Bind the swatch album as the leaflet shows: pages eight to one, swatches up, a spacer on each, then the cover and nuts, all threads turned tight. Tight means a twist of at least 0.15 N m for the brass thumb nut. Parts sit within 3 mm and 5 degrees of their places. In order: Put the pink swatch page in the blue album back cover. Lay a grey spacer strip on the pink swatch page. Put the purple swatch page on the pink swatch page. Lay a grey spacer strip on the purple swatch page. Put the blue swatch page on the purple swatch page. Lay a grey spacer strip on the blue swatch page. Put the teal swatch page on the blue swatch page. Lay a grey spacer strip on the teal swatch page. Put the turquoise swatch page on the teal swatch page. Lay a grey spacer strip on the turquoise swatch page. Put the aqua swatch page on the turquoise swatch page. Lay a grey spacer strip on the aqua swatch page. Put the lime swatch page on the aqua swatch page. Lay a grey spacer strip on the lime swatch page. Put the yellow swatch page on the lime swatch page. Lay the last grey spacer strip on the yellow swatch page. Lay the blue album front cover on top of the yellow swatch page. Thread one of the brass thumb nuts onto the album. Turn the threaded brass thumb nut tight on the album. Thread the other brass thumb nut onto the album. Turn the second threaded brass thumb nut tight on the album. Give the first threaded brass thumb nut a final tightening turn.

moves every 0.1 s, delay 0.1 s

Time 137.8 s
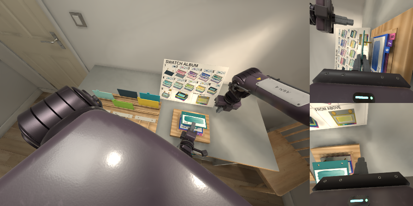C558 R594653330500600500598500480000e590550262 L556659312544524586495597476005e458624272 E539558

L500500499e501501495
L500501499e500501491
L499502498e500500492
L498503499e500500493
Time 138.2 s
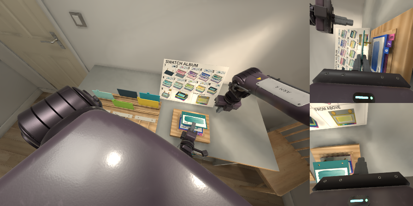C558 R594653330500600500598500480000e590550262 L557659312544524586495597476005e457624269 E539558

L499504500e501500494
hold
hold
hold
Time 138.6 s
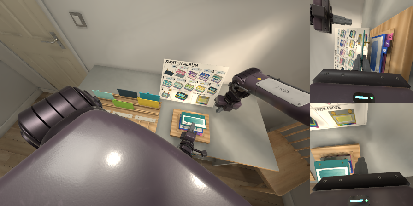C558 R594653330500600500598500480000e590550262 L557660312544524586495597476005e457624268 E539558

hold
L499501499e501500493
L499508499e501499487
L499515499e503499485
L499516499e505499486
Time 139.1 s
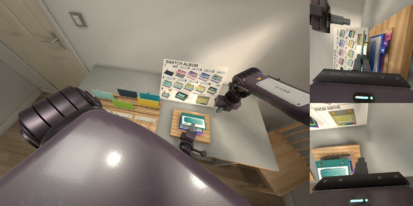C558 R594653330500600500598500480000e590550262 L556664312544524587495597476005e457624263 E539558

L499513499500500500510
L499508499500500500508
hold
hold
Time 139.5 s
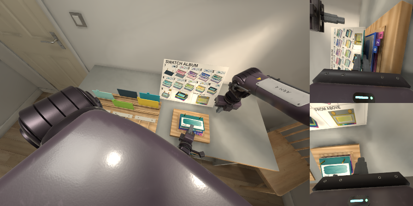C558 R594653330500600500598500480000e590550262 L556668312544523587495597476006e458624261 E539558

hold
hold
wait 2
L497499490e500499490
L494499480500500500520e497497481
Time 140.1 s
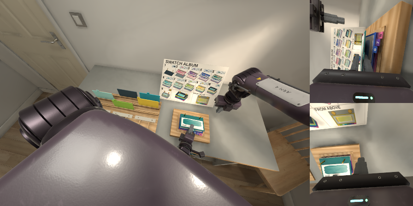C558 R594653330500600500598500480000e590550262 L556668312544524587495597476013e458623259 E539558

L490496477499501500500e490497485
L485492482498502500500e479498495
L474485493495505501500
L463478502492508502500
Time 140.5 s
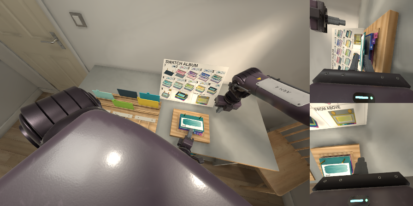C558 R594653330500600500598500480000e590550262 L551666304546526585494596474031e447622257 E539558

L454480506490510503500
L450486506489510505500
L448494506487509506500
L447502506486508507500
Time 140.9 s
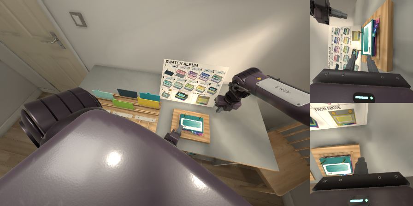C558 R595653330500600500598500480000e591550262 L534659306554540574485591462033e425617265 E539558

L447506506486508507500
L447507506485508507500
L448506506486507508500
L449506506486506508500
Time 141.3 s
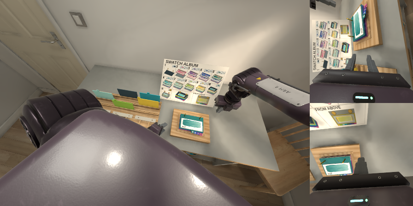C558 R595653330500600500598500480000e591550262 L508661309557563553468576444033e397589291 E539558

L450506507486504508500
L449506508485502508500
L449506509484499507500
L450506511483497507500
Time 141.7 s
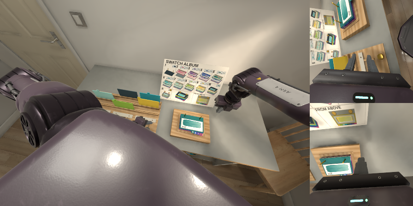C559 R595653330501600500598500480000e591550261 L489664311552577536458560432033e396564310 E539558

L452505513484494507500
L455505513484492507500
L459505513485490507500
L460504512485489507500
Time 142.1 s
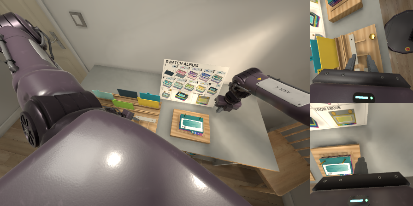C559 R595653329500600500598500480000e591550261 L467666317542589519459537417033e408538325 E539558

L461503512485489507500
L462503513486489507500e514483505
L463506512487490506500
L464511511488492506500
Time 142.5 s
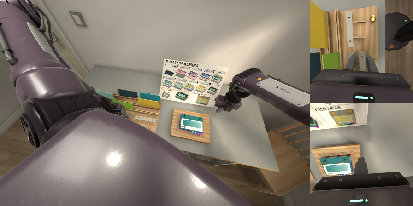C559 R595653329501600500598500480000e591550261 L448669323529596503473511404033e416528329 E539558

L472515507492494504500
L482518503
L491513500
L497504499
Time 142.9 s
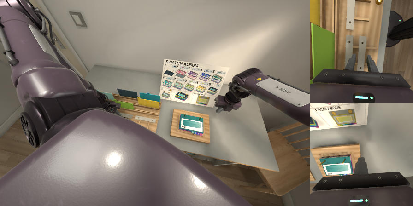C559 R595653329501600500598500480000e591550261 L438676326525597495479500402033e412533327 E539558

hold
L501499499
L501500499500500500500
L501504499
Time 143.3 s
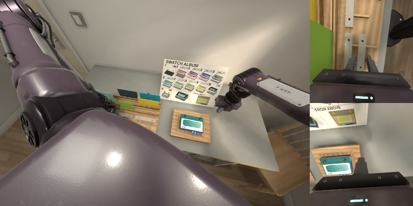C559 R595653329500600500598500480000e591550261 L437676326525597495479500402033e412533328 E539558

L502510498
L502513497500499500500
L502512498
L500510498
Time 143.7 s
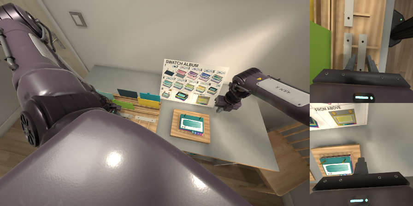C559 R595653329501600500598500480000e591550261 L438681326526597495480500402033e408539326 E539558

L500508498500500500467
L500504499
L500501499
L500500499
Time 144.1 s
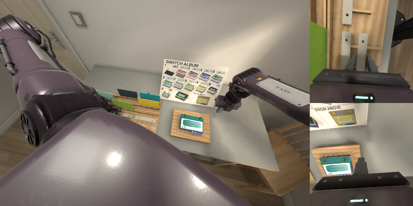C559 R595653329501600500598500480000e591550261 L438684326526596495480500402032e407542325 E539558

hold
hold
hold
hold
L500487498
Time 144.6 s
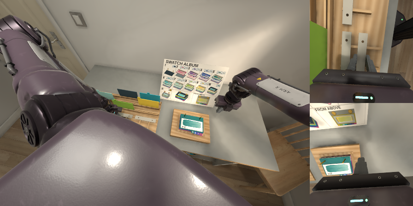C559 R595653329500600500598500480000e591550261 L438684326526596495480500402026e407542325 E539558

L504475497
L521474495e518476510
L538480491
L547485488
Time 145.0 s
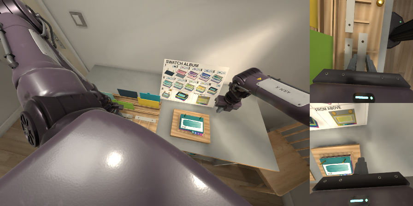C559 R595653329500600500598500480000e591550261 L447675324525597495480500402026e413533328 E539558

L551488488
L551490487
L550491487e484532492
L540492490e478539486
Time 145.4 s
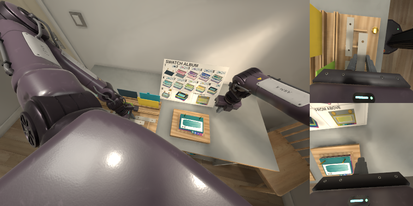C559 R595653329501600500598500480000e591550261 L466671320526597495480500402026e410537327 E539558

L528494493e471551472
L522494494e470563460
L522494494e482563464
L528494491
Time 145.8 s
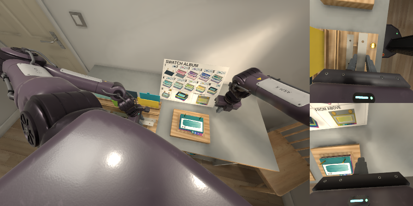C559 R595653329501600500598499480000e591550261 L481668317526597495481500402026e398564313 E539558

L542492490
L549491488
L552491488
L553491489e551544515
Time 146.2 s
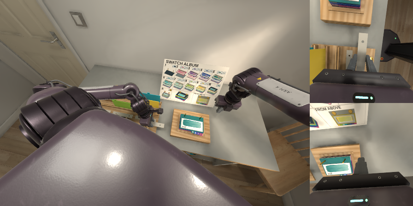C559 R595653329500600500598500480000e591550261 L501665313526596495480500402026e409591309 E539558

L553491492e556527526
L552491498e557514530
L552492503e558505530
L552494509e556497529
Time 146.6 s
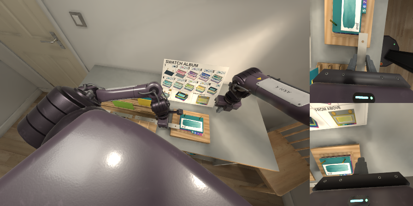C559 R595653329501600500598500480000e591550261 L524662312525597495480500402026e433599321 E539558

L551495514e554490527
L550495518e551484524
L549496521e549479521
L547496523e547478517
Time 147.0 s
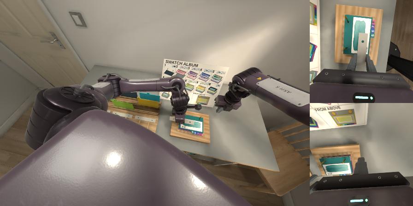C559 R594653329501600500598500480000e590550261 L543661319525597494480500402026e449595329 E539558

L544496522e545484509
L534501516e535493501
L520509509
L508510503
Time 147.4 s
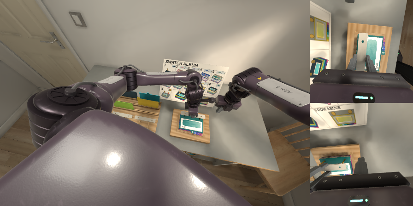C559 R594653329500600500598500480000e590550261 L560662328525597494480500402026e468589333 E539558

L501505500
hold
hold
hold
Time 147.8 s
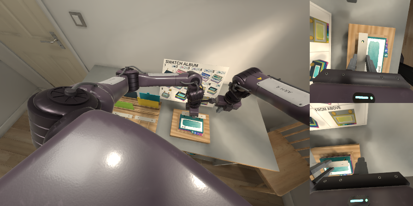C559 R594653329500600500598500480000e591550261 L561663328526596495480500402026e469589333 E539558

L499500499
hold
L499501499
L499503499
L499504498
